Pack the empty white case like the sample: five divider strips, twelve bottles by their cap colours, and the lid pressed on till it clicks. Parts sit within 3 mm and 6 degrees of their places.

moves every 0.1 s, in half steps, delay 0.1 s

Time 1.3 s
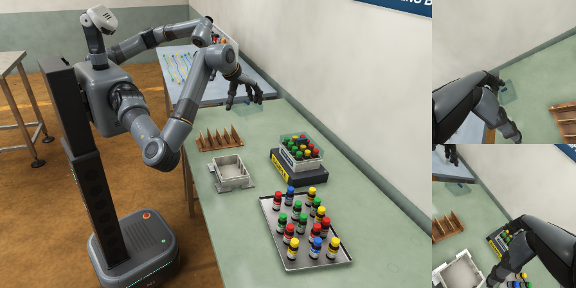C533 R523615492500600500583500556096t517487622i529606624m506607625r482607621e456628431 L508625587500600500417500444096t517513622i529394623m506393625r482393621e420590630

hold
R500496500 L500496500
R500486500e500488500 L500488500e500488500
R500474500e500474500 L498474499e500474500
R497462501e500464500 L498462499e500464500
R497454501e502456501 L497454501e500458500
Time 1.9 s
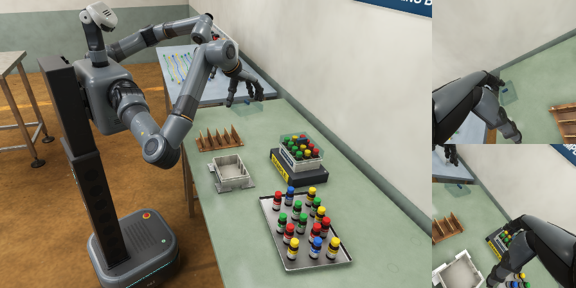C533 R524611492500600501583500556096t517487622i529606624m506607625r482607621e457625431 L508621587500600500417500443096t517513622i529394623m506393625r482393621e420587629

R498446499e504450501 L500448500e501452498
R500450500e502452501 L500450500e501452498
R500456500e500456500 L500456500e500456500
R500460500e498458499 L500458500e500458500
R500460500e500460500 L500458500e500458500
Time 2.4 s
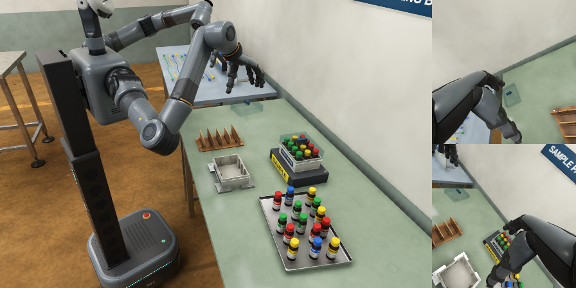C533 R523597492500600501583500556096t517487622i529606624m506607625r482607621e457610432 L508606587500600500418500443096t517513622i529394623m506393625r482393621e420573629

R500458500e500460500 L500458500e500458500
R500458500e500458500 L500460500e500458500
R500456500e500458500 L500458500e500458500
R498456499e500456500 L498456499e500456500
R498458499e498458499 L499456502e499456502
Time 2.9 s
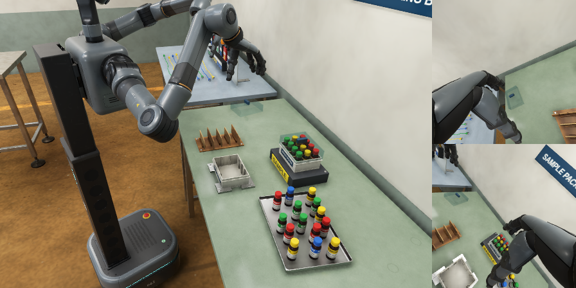C533 R523586492500600501583500556096t517487622i529606624m506607625r482607621e457601432 L508596587500600500417500444096t517513622i529394623m506393625r482393621e420563629

R499458502e498456499 L499456502e500456500
R499458502e500456500 L500458500e500458500
R500464500e498462499 L500464500e500460500
R500474500e494470498 L500476500e499468502
R500486500 L498488499
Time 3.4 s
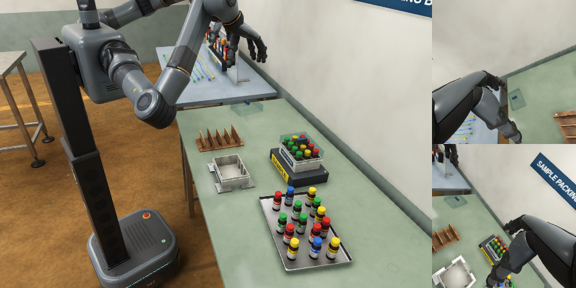C533 R523575492500600501583500556096t517487622i529606624m506607625r482607621e457588431 L508585587500600500417500444096t517513622i529394623m506393625r482393621e420550629

hold
R500500500
hold
hold
hold
L501498498498500499500
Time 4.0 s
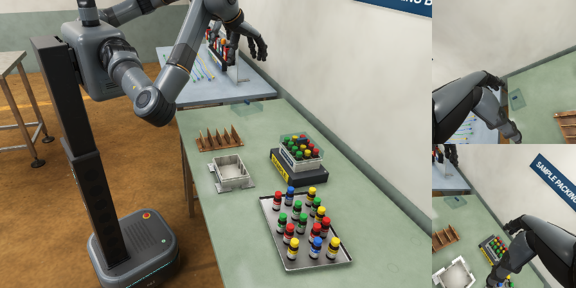C533 R523575492500600501583500556096t517487622i529606624m506607625r482607621e456587431 L508584587500600500417500444096t517513622i529394623m506393625r482393621e419550629

L501502492494500498500
L502510482486498497500
L504516470476498496500e500512506
L504518457468496495500e499516508
L504518446458492494500e499522510
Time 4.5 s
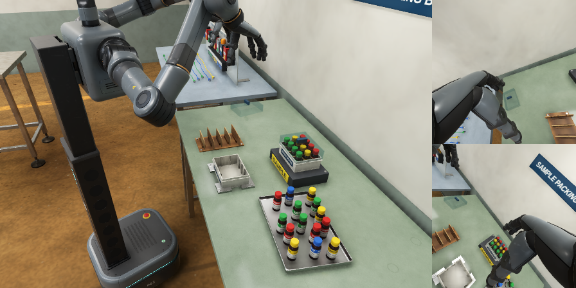C533 R523575492500600501583500556096t517487622i529606624m506607625r482607621e456587431 L509586582502599490418496443096t517513622i529394623m506393625r482393621e420552630

L502518435447490494500e500532511
L501512426438488495500e497538514
L499502419427482498500e494546517
L497492418416476502500e491548518
L496478420408472508500e490552518
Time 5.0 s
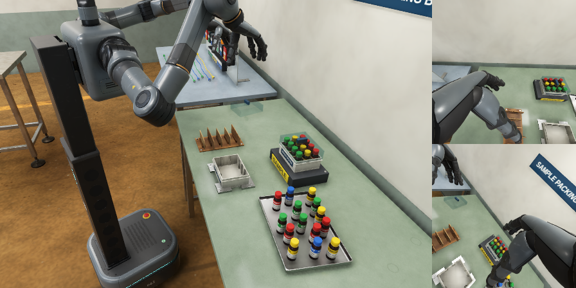C533 R523575492500600501583500556096t517487622i529606624m506607625r482607621e456587431 L510589560511576436425464444096t517513622i529394623m506393625r482393621e419563634

L496462427399468515500e491558514
L498448440390466523500e486562516
L501434460383462531500e482568515
L507426487377460542500e478572514
L514426515370460550500e478572509
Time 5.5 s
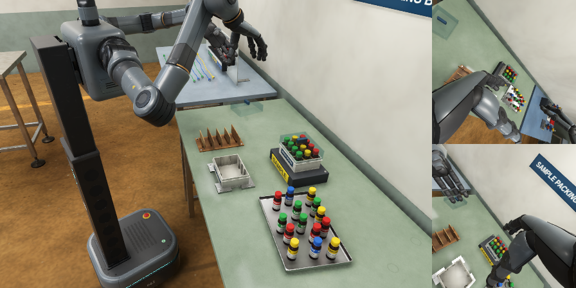C533 R523575492500600501583500556096t517487622i529606624m506607625r482607621e456587431 L510573543532495405453412489096t517513622i529394623m506393625r482393621e415579638

L518426538366462555500e474572508
L517428553363466558500e474572501
L520440571359470558500e474574495
L521464590356474560500
L524496608355476562500
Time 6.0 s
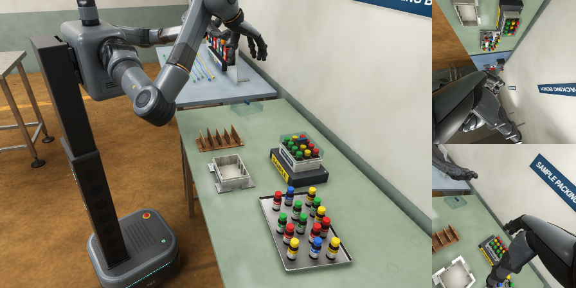C533 R523574492500600501583500556096t517487622i529606624m506607625r482607621e456587431 L516554556573441466486437576096t517513622i529394623m506393625r482393621e410594638

L522526618355478563500
L515558620355478563500e467564484
L507588613357476562500e464562483
L496610601361472559500e463562479
L486626582366470557500e464558477
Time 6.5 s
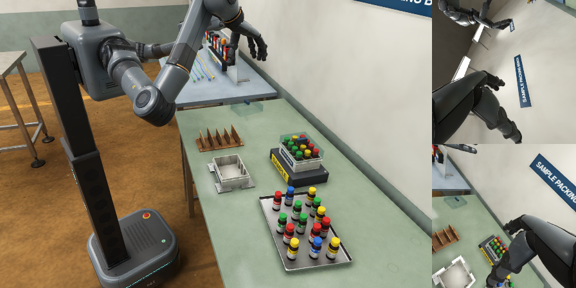C533 R523575492500600501583500556096t517487622i529606624m506607625r482607621e456587431 L522566588594504533469550581096t517513622i529394623m506393625r482393621e401611635

L473634571380466551500e464552477
L461626575413458548500e464542481
L451614580443456548500e467532486
L440606574458458547500e468526489
L433600563463462544500e469524491
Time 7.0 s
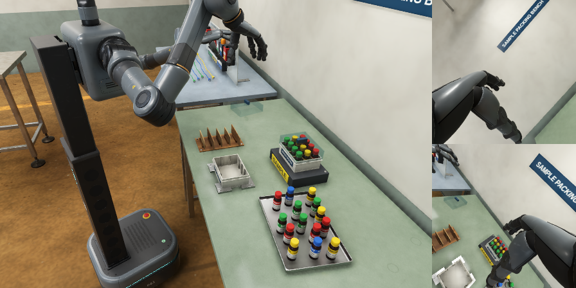C533 R523574492500600501583500556096t517487622i529606624m506607625r482607621e456587431 L512605612559577522422562492096t517513622i529394623m506393625r482393621e390625630

L430592549468466542500e471522492
L427584538473468541500e475518491
L429572528476472538500e477516492
L434562519480478533500e479514493
L440552515483482530500e483510494
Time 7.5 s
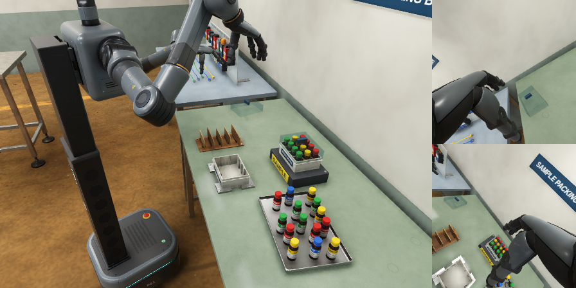C533 R523575492500600501583500556096t517487622i529606624m506607625r482607621e456587431 L491629622522597510414524455096t517513622i529394623m506393625r482393621e382631627

L448542509487484525500e487508495
L458530506491488520500
L467522503492492516500
L478514501494494511500
L489506500498498506500
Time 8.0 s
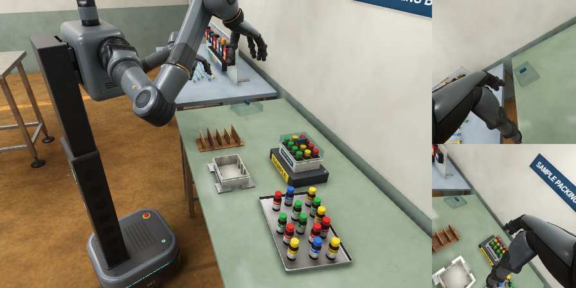C533 R523575492500600501583500556096t517487622i529606624m506607625r482607621e456587431 L479638624502600500417502444096t517513622i529394623m506393625r482393621e379633626

L496502501
hold
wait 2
B500500498
B500500492
B500500485
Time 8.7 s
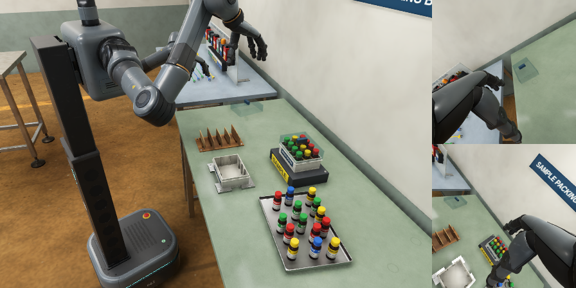C533 R523575492500600501583500556096t517487622i529606624m506607625r482607621e456587431 L478639624500600500417500444096t517513622i529394623m506393625r482393621e379633626

B500500477
B500500471
R499500497 B500500466
R499500497 L501500498 B500500460
B500500455
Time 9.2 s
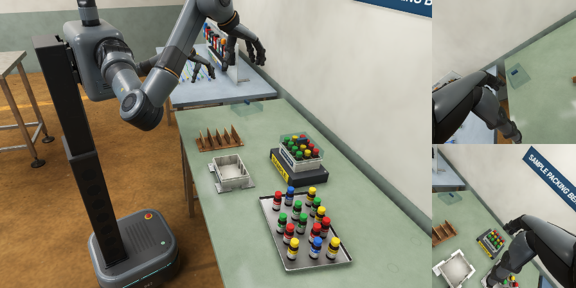C533 R519575479500600501588500548096t517487622i529606624m506607625r482607621e447587425 L486639615500600500413500451096t517513622i529394623m506393625r482393621e387633626

L501498498 B500500449
R499500497 L501498498 B500500444
B500500439
B500500435
B500500431
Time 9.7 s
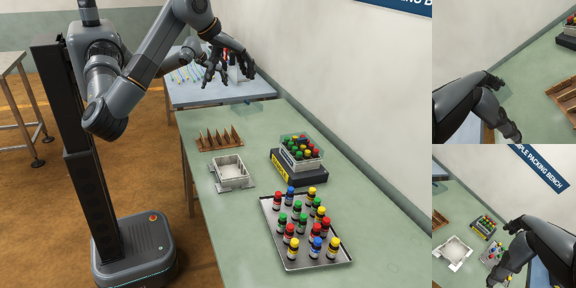C533 R505575449500600501596500528096t517487622i529606623m506607625r482607621e419587410 L502639588500600500404500472096t517513622i529394623m506393625r482393621e411633620

L500500500 B500500427
B500500423
B500500420
B500500418
R498498499 B500500417
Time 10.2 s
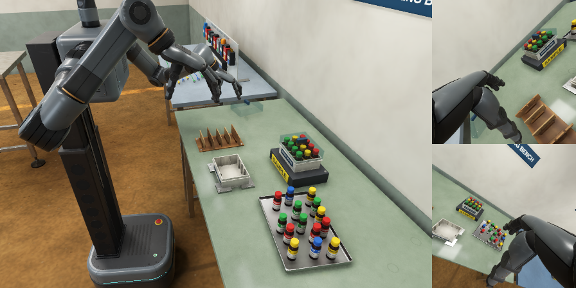C533 R477575416500600501600500500096t517487622i529606623m506607625r482607621e383587403 L513639550500600500400500500096t517513622i529394623m506393625r482393621e435633606

L498500499 B500500415
R497500501 B500500414
R497500501 B500500414
B500500414
B500500415
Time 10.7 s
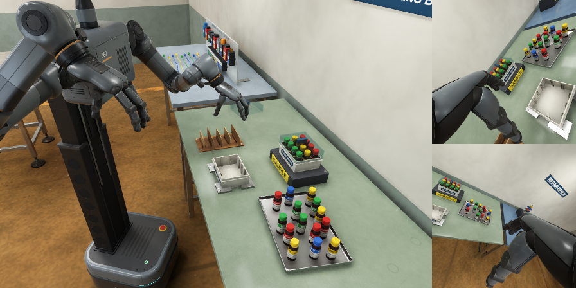C533 R435575390500600501595500468096t517487622i529606623m506607625r482607621e342587407 L512639506500600500405500531096t517513622i529394623m506393625r482393621e456633583

B500500416
B500500418
B500500420
B500500423
B500500427
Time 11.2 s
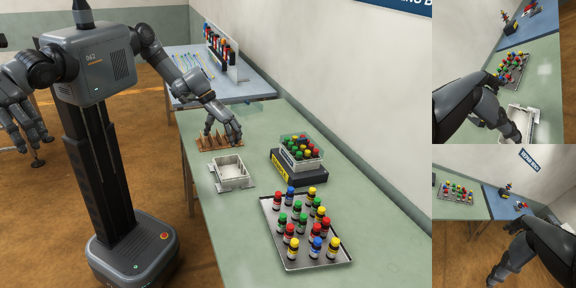C533 R389575378500600501581500441096t517487622i529606623m506607625r482607621e307587423 L498639465500600500419500559096t517513622i529394623m506393625r482393621e468633556

B500500431
R502500501 B500500434
B500500439
B500500444
L501498503 B500500449
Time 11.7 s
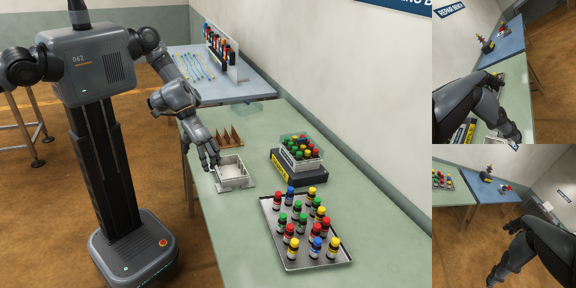C533 R354575379501600501565500424096t517487622i529606623m506607625r482607621e287587439 L480639439500600500435500576096t517513622i529394623m506393625r482393621e471633537

R502498501 B500500454
L502500501 B500500460
B500500467
R504500501 L502500501 B500500473
B500500479
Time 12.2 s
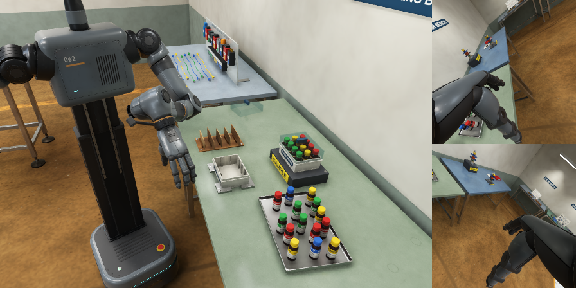C533 R330574384501600500551500414096t517487622i529606623m506607625r482607621e273587454 L464639423500600500448500585096t517513622i529394623m506393625r482393621e471633521

B500500485
R503500499 L503500503 B500500491
B502500497
B511500500
B525500501
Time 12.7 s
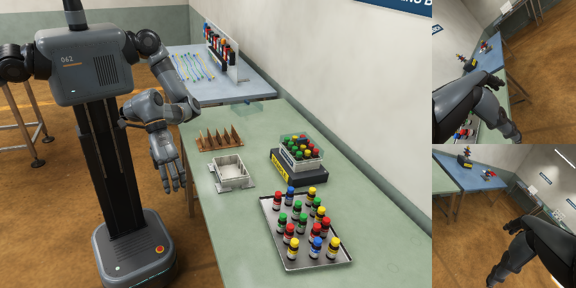C533 R323575387501600500547500412096t517487622i529606623m506607625r482607621e269587459 L459639419500600500452500588096t517513622i529394623m506393625r482393621e471633517

L503504492 B539500501
B550500501
B557500501
B560500500
B558500500
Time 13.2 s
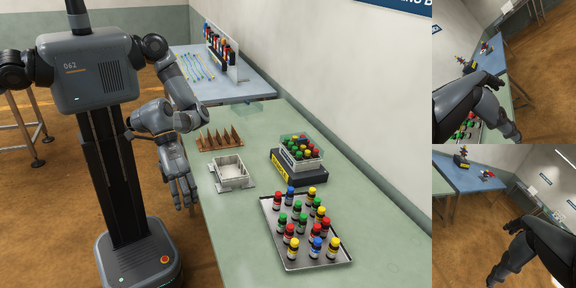C533 R334575367501600500547500412096t517487622i529606623m506607625r482607621e280587440 L469639399500600500452500588096t517513622i529394623m506393625r482393621e481633498

B552500500
B542500500
B530500499
B516500499
B504500502
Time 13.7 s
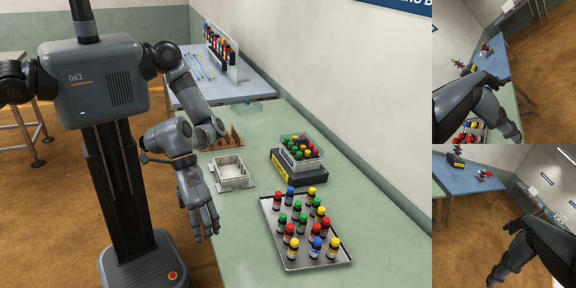C533 R347575344500600501547501412096t517487622i529606623m506607625r482607621e292587418 L482639376500600500452500588096t517513622i529394623m506393625r482393621e493633475

B499500509
B499500518
L502500501 B500500528
R509502493 B500500536
L508504496 B500500544
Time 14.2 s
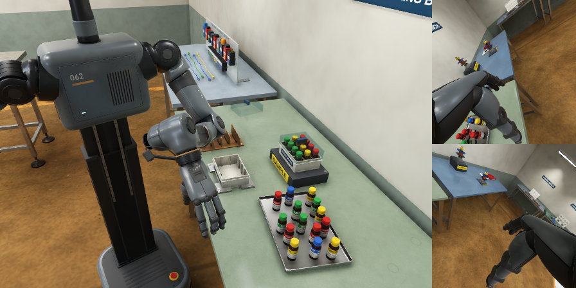C533 R354574342501600500552500415096t517487622i529606623m506607625r482607621e298587409 L488638381500600500447501585096t517513622i529394623m506393625r482393621e495633481

B500500551
L500498506500498500500 B500500557
R500496506 B500500563
B500500568
B500500573
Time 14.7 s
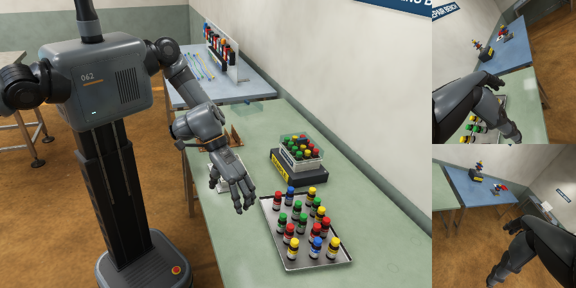C533 R386574336501600500569500427096t517487622i529606623m506607625r482607621e318587389 L509639403500600500430500571096t517513622i529394623m506393625r482393621e494633503

B500500577
R502500501 L501500503 B500500580
B500500582
B500500583
B500500584
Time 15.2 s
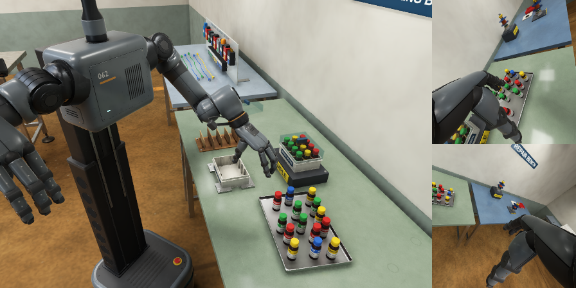C533 R432575338500600501587500451096t517487622i529606623m506607625r482607621e350587369 L529639438500600500412500548096t517513622i529394623m506393625r482393621e485633530

B500500582
B500500580
B500500577
B500500574
B500500569
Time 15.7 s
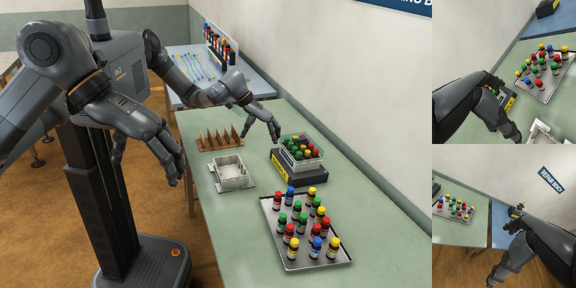C533 R475575355500600501598500479096t517487622i529606623m506607625r482607621e387587360 L538639479500600500402500520096t517513622i529394623m506393625r482393621e468633554

B500500564
R498500499 B500500557
L499498497 B500500550
B500500543
B500500535
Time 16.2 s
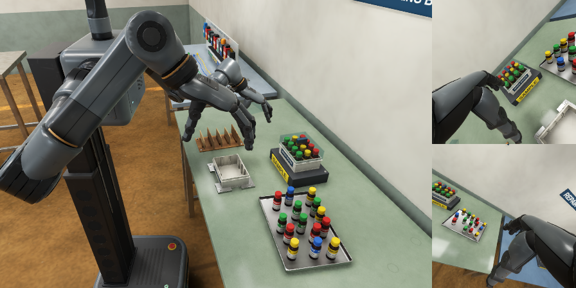C533 R502575375500600501600500501096t517487622i529606623m506607625r482607621e414587361 L536639510500600500400500498096t517513622i529394623m506393625r482393621e453633567

R499500497 B500500527
R497500497 L501500498 B500500518
L501500496 B500500509
hold
hold
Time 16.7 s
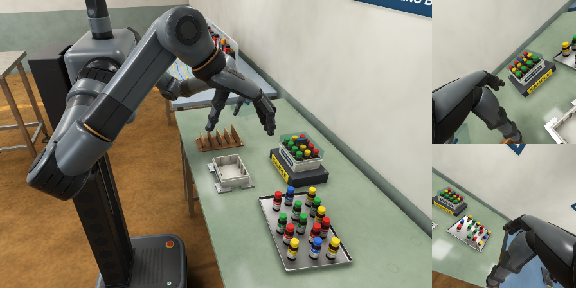C533 R510574383500600501600500508096t517487622i529606623m506607625r482607621e422587362 L534639520500600500401500490096t517513622i529394623m506393625r482393621e448633570

hold
hold
hold
hold
Lr500502500
Lr502520501
